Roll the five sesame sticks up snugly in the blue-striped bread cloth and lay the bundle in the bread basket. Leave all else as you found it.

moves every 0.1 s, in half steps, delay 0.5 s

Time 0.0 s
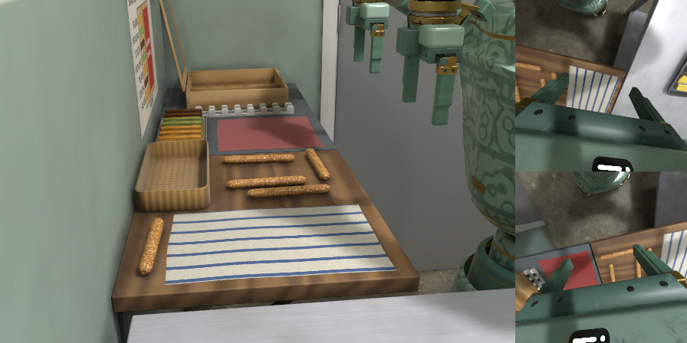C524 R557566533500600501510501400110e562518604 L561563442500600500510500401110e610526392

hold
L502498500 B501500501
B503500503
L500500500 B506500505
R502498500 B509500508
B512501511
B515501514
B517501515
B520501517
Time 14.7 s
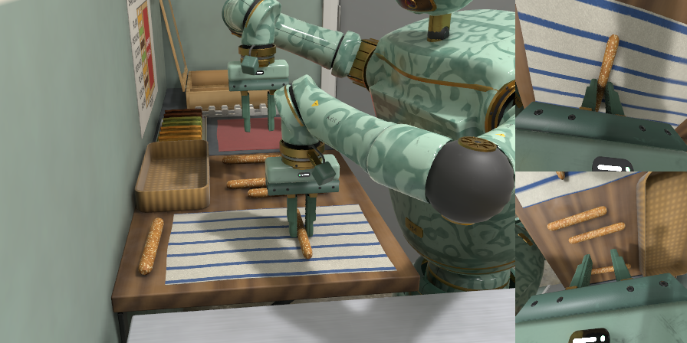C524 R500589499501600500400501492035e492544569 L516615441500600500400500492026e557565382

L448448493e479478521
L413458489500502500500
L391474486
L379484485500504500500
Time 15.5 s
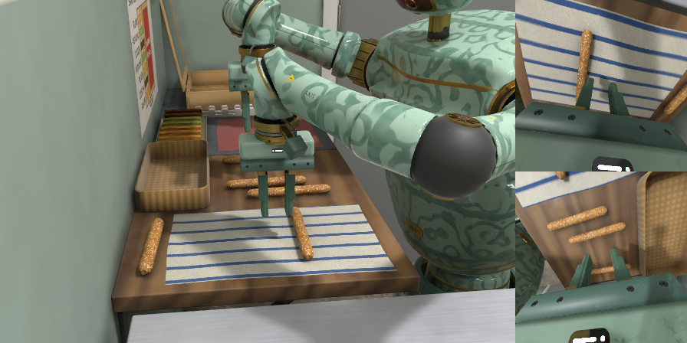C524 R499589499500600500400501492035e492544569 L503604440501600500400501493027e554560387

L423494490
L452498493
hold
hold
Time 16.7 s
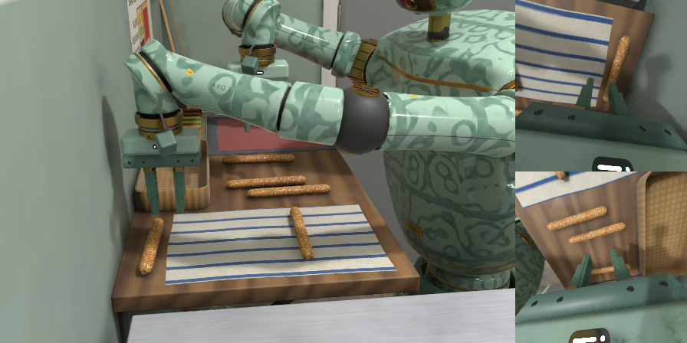C524 R500589499501600500400501492035e492544569 L464600434500600500400500496027e534560421

L502520500
hold
hold
hold
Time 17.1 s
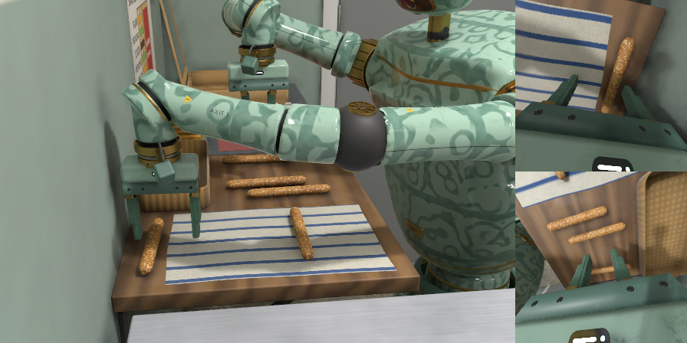C524 R499589499501600500400501492035e492544569 L463612433501600500400501497081e533565420

L500500500
L500500500500500500460
L502498502500500500460
L502498502500500500466
hold
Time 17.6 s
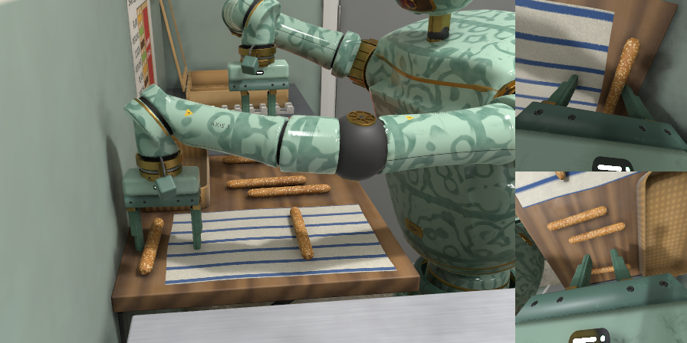C524 R500589499501600500400501492035e492544569 L463616433501600500400501497081e533569419

hold
hold
hold
hold
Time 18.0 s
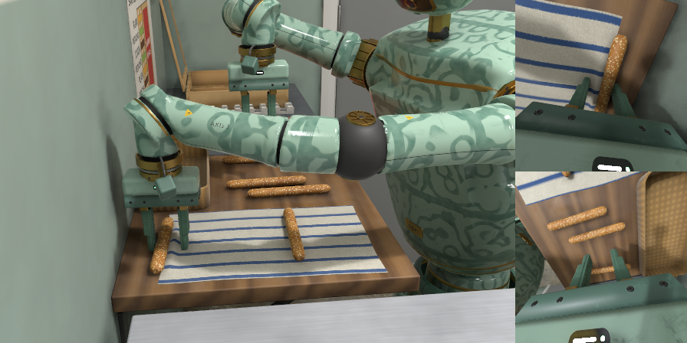C524 R499589499501600500400501492035e492544569 L463616433501600500400501497041e533569420

L500498500500500502496
hold
L502498500500500500496
L502498500500500500496
L502498500500500500496
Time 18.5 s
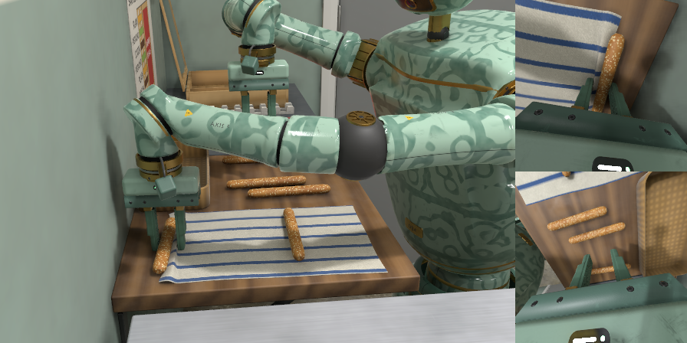C524 R500589499501600500400501492035e492544569 L463616433501600500400501497030e533569420

hold
L500500500500500500496
hold
hold
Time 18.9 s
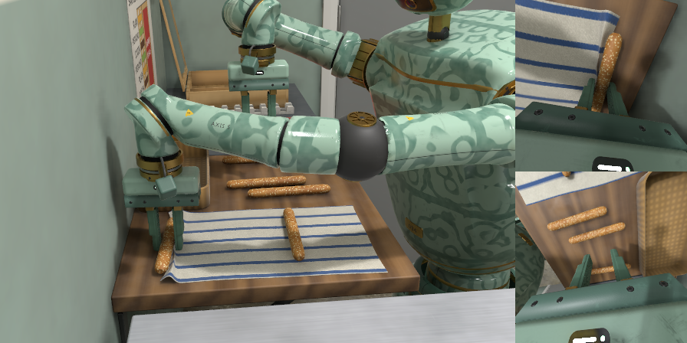C524 R500589499501600500400501492035e492544569 L463616433500600500400500497023e534569419

hold
L502500500500500500505
hold
L502502500500500500505
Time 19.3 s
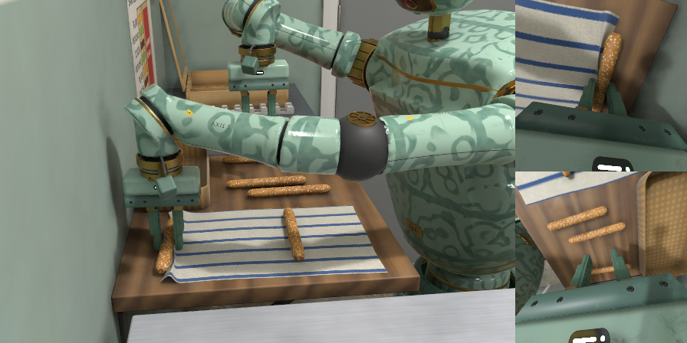C524 R500589499501600500400501492035e492544569 L463616433500600500400500497022e534569419

hold
L500492500500500500505
L500470500
L514450503
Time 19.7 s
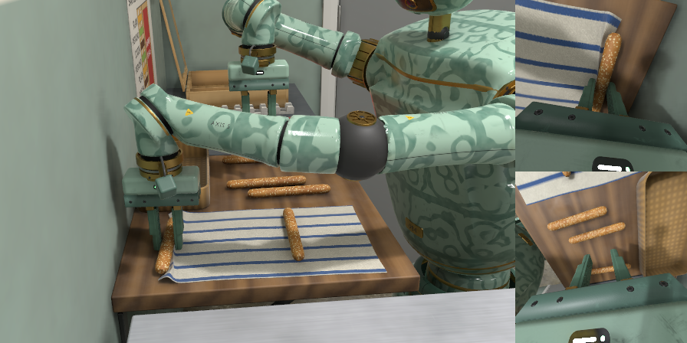C524 R500589499500600500400501492035e492544569 L463615433500600500400500497023e534568419

L541442508500498500500
L571452510
L601474514502498498500
L617492517502496498500
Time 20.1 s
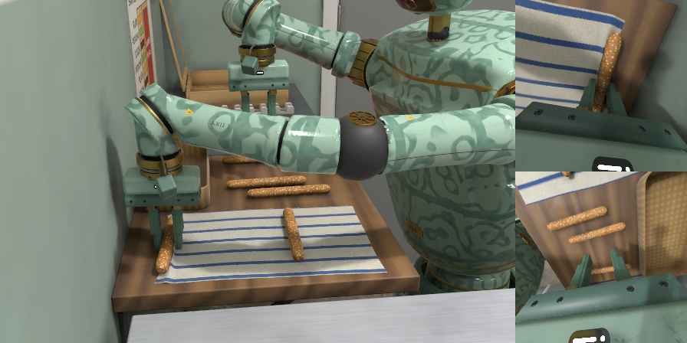C524 R500589499501600500400501492035e492544569 L463615433500600500400500497021e534568419

L623498519
L621502519500496496500
L615510518
L587524515502498496497
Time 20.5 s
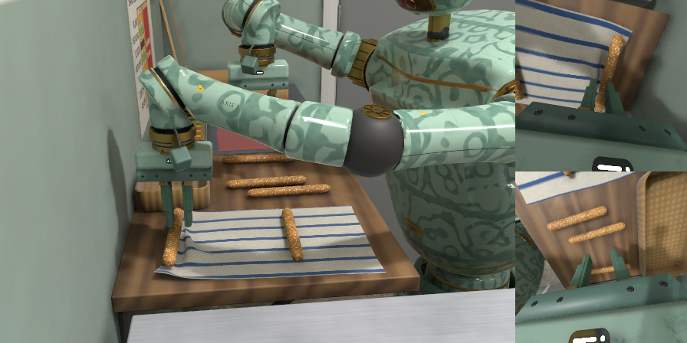C524 R499589499501600500400501492035e492544569 L470605434499600499400499496015e537564410

L549544509502498496500
L524550505
L520538503
L518522501
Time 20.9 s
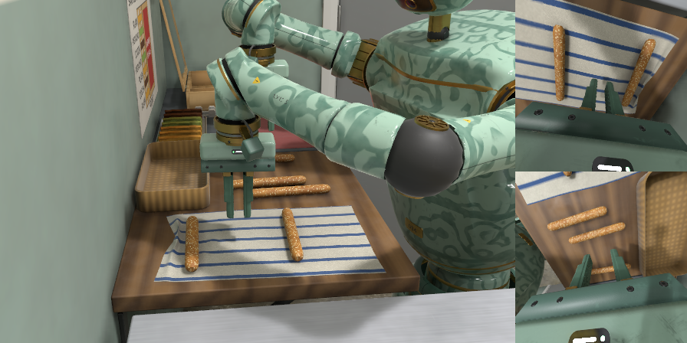C524 R500589499501600500400501492035e492544569 L494604438499600499400499494015e549562392

L510510499500498500500
L502502500
hold
hold
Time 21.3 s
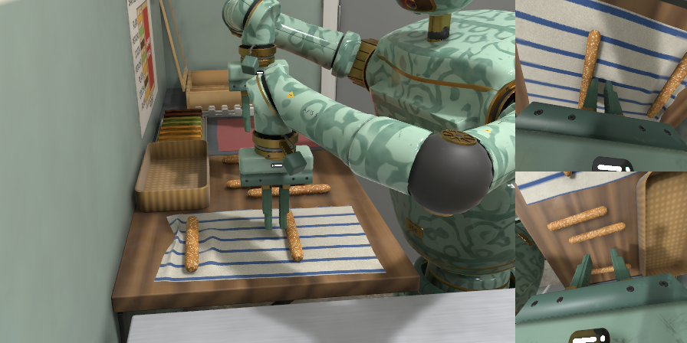C524 R499589499501600500400501492035e492544569 L506612440500600500400500492012e553565386

R508504492500478500500 L502474500
R515510483500456500500 L502448498
R519512481500446500500 L509426487
R519514481500446500500 L522418473
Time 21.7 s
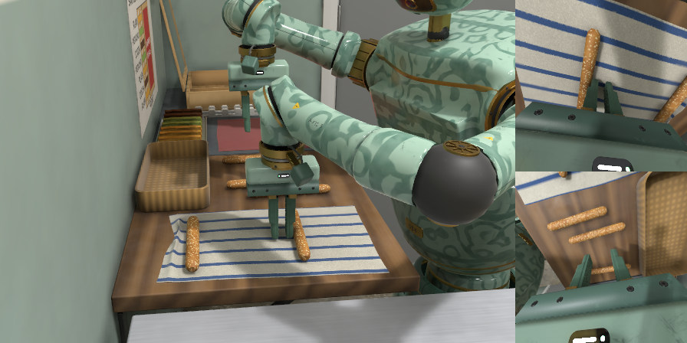C524 R499589499501600500400501492035e492544569 L508615440500600499400500491012e554567385

R519514479500444500500 L547434443500502500500
R519512479500444500500 L569460414
R519512479498444500500 L580474399
R519512479498444500500 L582476395
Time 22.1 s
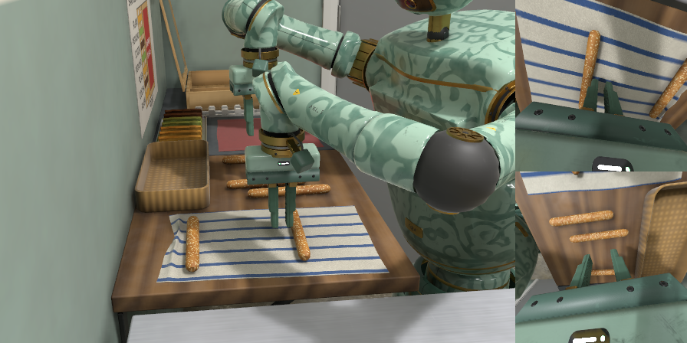C524 R501590496501600501404501472035e492544567 L508608440500600500400500491012e554563385

R519512481500444500500 L582478397498502498500
R519512479500446500500 L582480397
R519514479500446500500 L582480397
R517514481498444500500 L577480404
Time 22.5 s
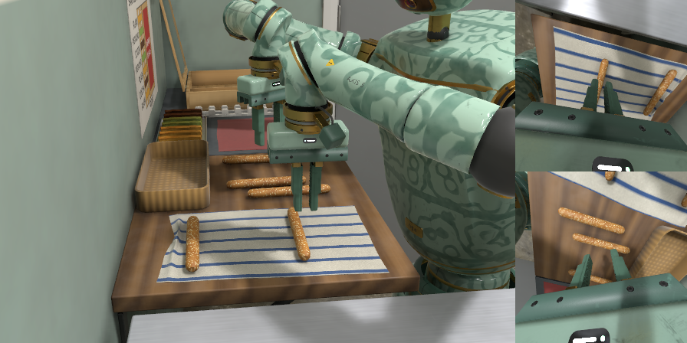C524 R505593492501600501423501436035e492543562 L519596426500600500400500492012e566555377

R517512481498444500500 L562484422498502498500
R517512481500446500500 L543490445
R517512479500446500500 L522496473
R517512481500450500500 L509498489
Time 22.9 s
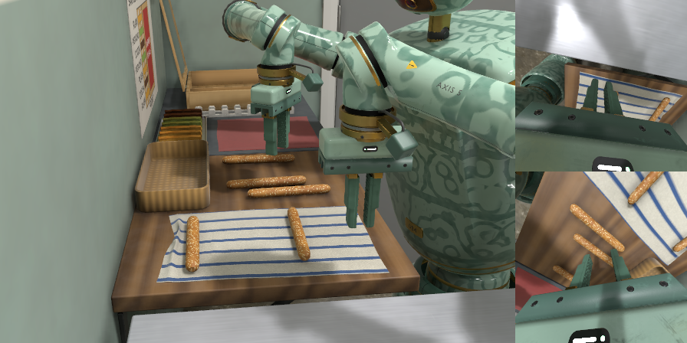C524 R508596487501600501454501411035e491543557 L536592405500600500400500493012e591556366

R511508489500470500500
R504502498498488500500
R500498500498498500500 L500500502
hold
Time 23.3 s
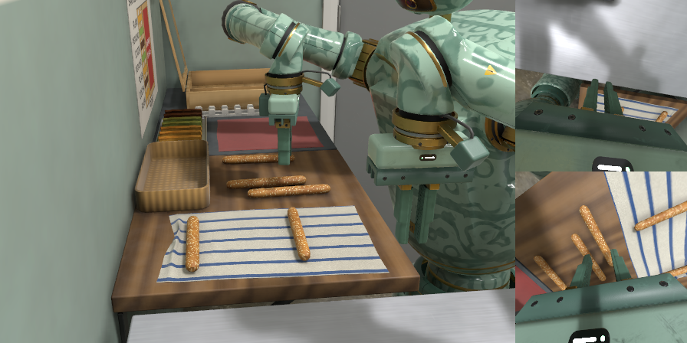C524 R512599483501600501493501400035e491544552 L547589390500600500400500494012e609558364

hold
hold
R500520508
R501542514
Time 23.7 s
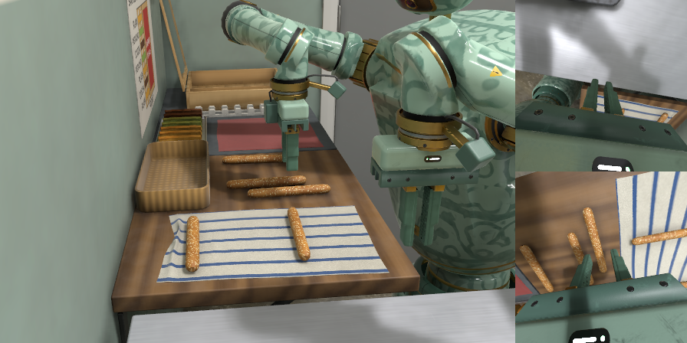C524 R513600481501600500512500401035e491544549 L547589390500600500400500494012e610559364

R501556514
R501556510
R502550508
R502538504
R502520502
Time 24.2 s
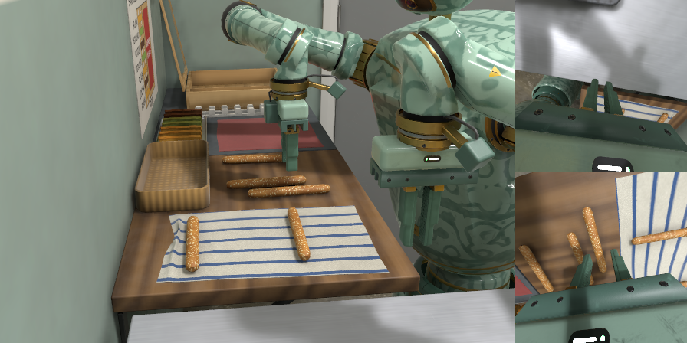C524 R513602481501600500512500401035e491544549 L547589390500600500400500494012e610559364

R502506500
R500500500
hold
hold
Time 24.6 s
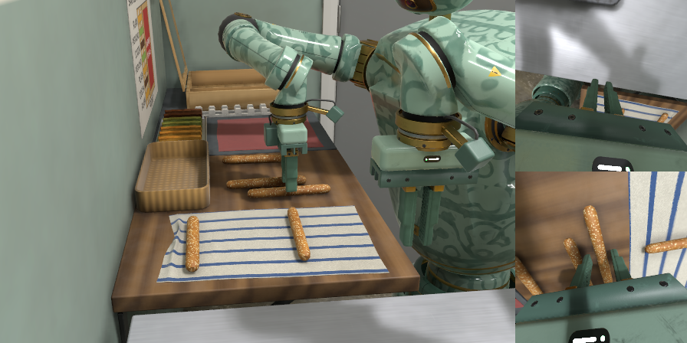C524 R513613484501600500512500401035e489551551 L547589390500600500400500494012e610559364

hold
R502498500500498500496
hold
R502498500500500500496
hold
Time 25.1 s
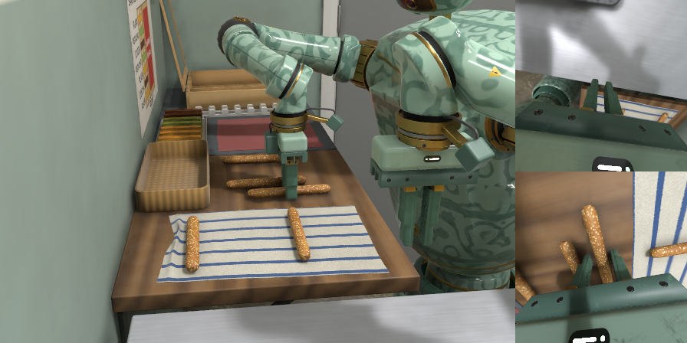C524 R513616484501600500512500401035e489553550 L547589390500600500400500494012e610559364

R500498502500500500496
hold
R500500502500500500496
hold
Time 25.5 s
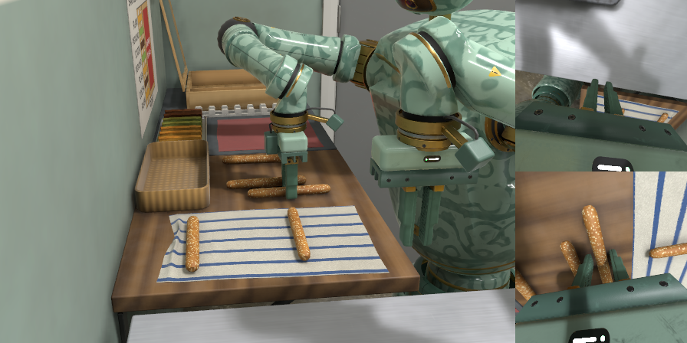C524 R514616484501600500513500401027e489553550 L547589390500600500400500494012e610559364

R502500500500500500496
hold
R502488500500500500496
R500468500500500500505
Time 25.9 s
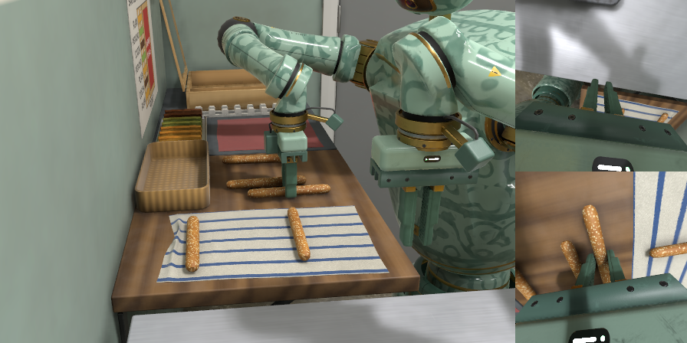C524 R513616484501600500513500401021e489553551 L547589390500600500400500494012e610559364

R498450494500504502500
R497444482500512500505
R496456468500524500500
R492476456500540500500
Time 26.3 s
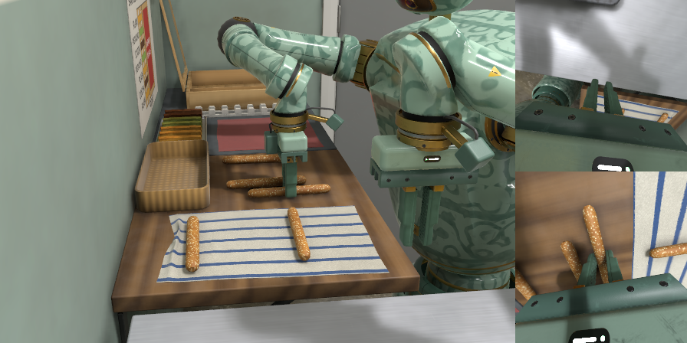C524 R514616484501600500513500401018e489553550 L547589390500600500400500494012e610559364

R489492449500550500500
R489498447500552500500
R491500448500550500500
R491500448500552500500
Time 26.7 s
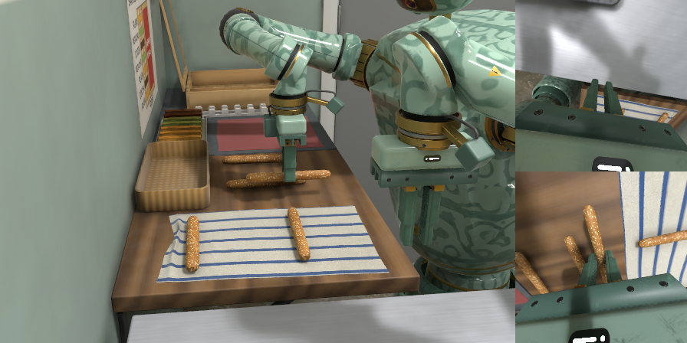C524 R513606481501600500507500400016e490548550 L547589390500600500400500494012e610559364

R491498446498552502500
R491498446498552502500
R491500446500552500500
R489500449500552500500
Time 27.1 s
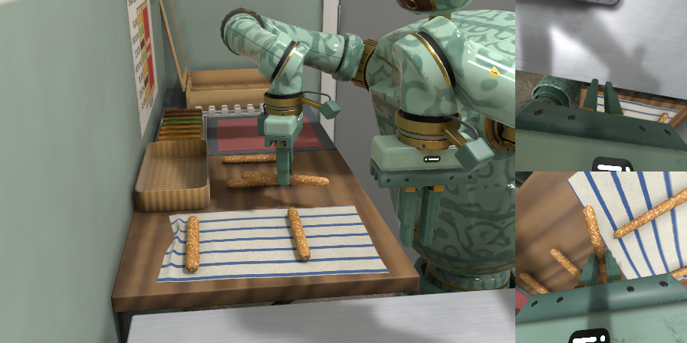C524 R510605471501600501472501404015e491547541 L547589390501600500400500494012e610559364

R489500449498552500500
R489498449498552502500
R491504450500550502500e519518453
R491514454500550500500
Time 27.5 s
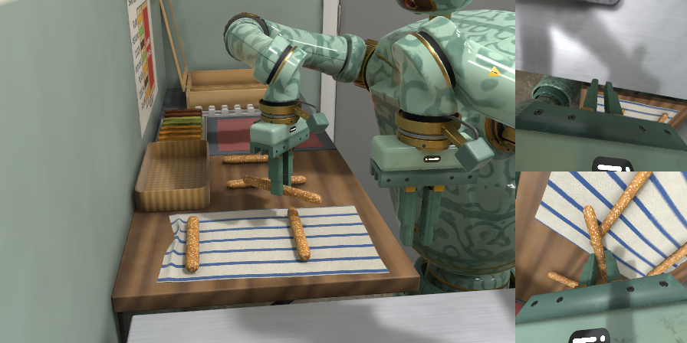C524 R508604459501600501438501422015e493548531 L547589390500600500400500494012e610559364

R494530464498552500500
R497542482498552500500
R506544496500542502500
R516536501500528500500
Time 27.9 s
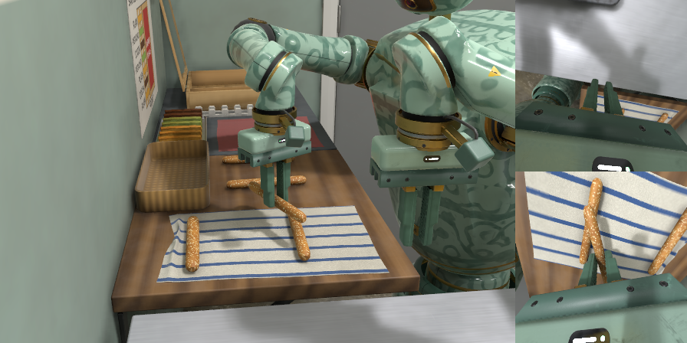C524 R506605448501600501413501451015e497550521 L547589390500600500400500494012e610559364

R518522503500514500500
hold
R502500502
hold
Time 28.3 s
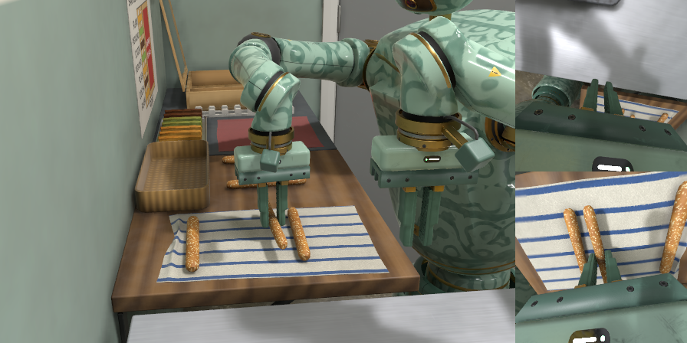C524 R505612442501600500401501485015e499556514 L547589390500600500400500494012e610559364

hold
R502500500500500500511
hold
hold
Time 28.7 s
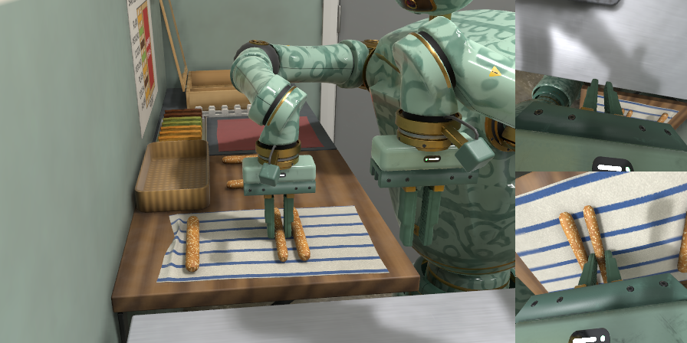C524 R507616442501600501400501494015e499559514 L547589390500600500400500494012e610559364

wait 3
R500486502
R500464502
R499450510500492500500
R499452526500480500500
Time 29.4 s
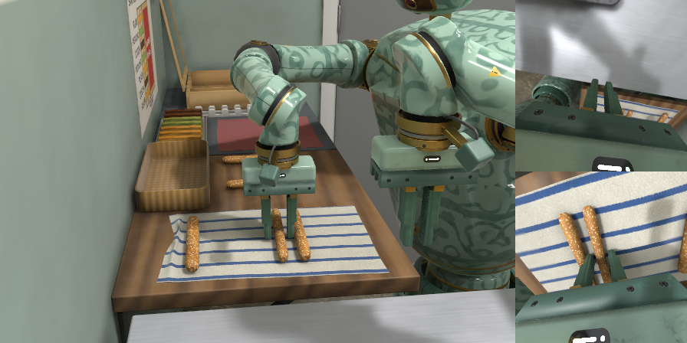C524 R507616442501600501400501494026e499560513 L547589390500600500400500494012e610559364

R496462542500468500500
R497478552500456500500
R495488558500448500500
R495494560500446500500
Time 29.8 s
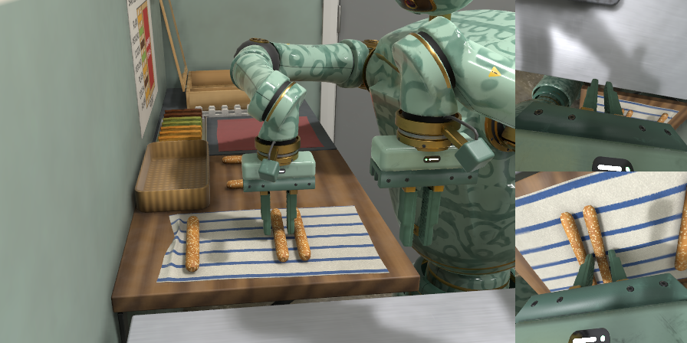C524 R507613442501600500400501494026e499558514 L547589390501600500400500494012e610559364

R495492558500446500500
R495494558500446500500
R495494558502446500500
R495492560502448500500
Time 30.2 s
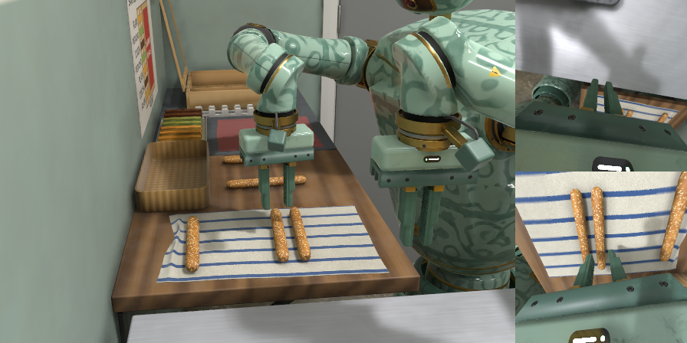C524 R506605450500600500404501473026e496552521 L547589390500600500400500494012e610559364

R495492558500448500500
R495492558500446500500
R495492558500446500500
R495492558500446500500
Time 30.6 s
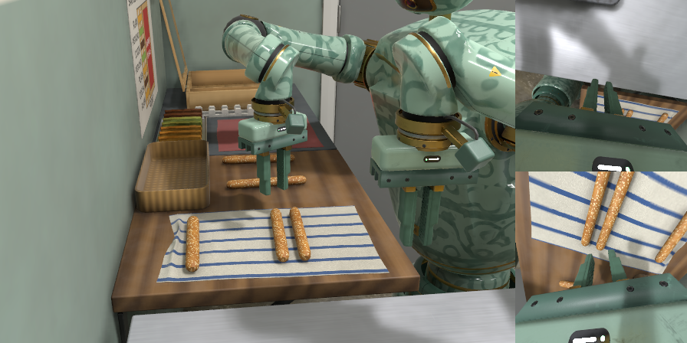C524 R505604462500600500422500438026e492549533 L547589390500600500400500494012e610559364

R495494560502446500500
R495492560502446500500
R495492556500450500500
R495494550500454500500
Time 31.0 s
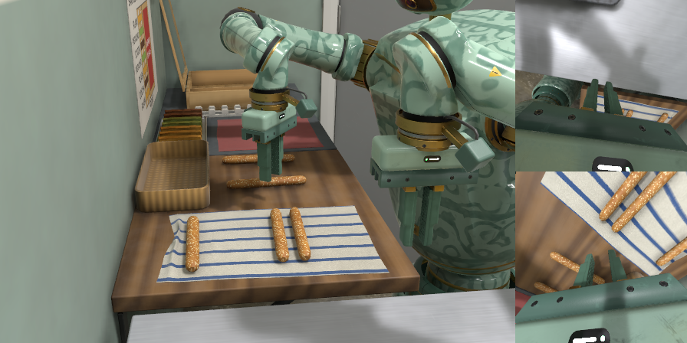C524 R504603475500600500451500413026e491546545 L547589390500600500400500494012e610559364

R498496536500468500500
R499498516502484500500
R500498504
hold
